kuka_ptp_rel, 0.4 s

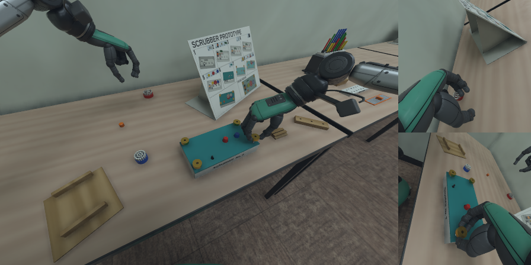R joints 126 64 -105 105 125 -62 -53, 523 -176 68, -1 0 -100, 9 100 0, 18, tips 16 30 124, 24 64 125, 6 63 125, -10 43 56, -22 42 51. L joints 113 47 -71 71 92 -74 -11, 700 244 179, 0 0 -100, -82 58 0, 34, tips 15 -22 125, 24 -71 125, 6 -71 126, -10 -40 66, -22 -39 60. Torso joints 91. Base. Head 0 26. Camera 244 0 371, 69 0 -72, 0 -100 0

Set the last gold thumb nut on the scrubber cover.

R: PTP_REL {A1 -0.54, A2 0.03, A3 -0.09, A4 0.06, A5 -0.27, A6 0.46, A7 -0.23}
R: GRIP(3.5)
L: GRIP(34.4)
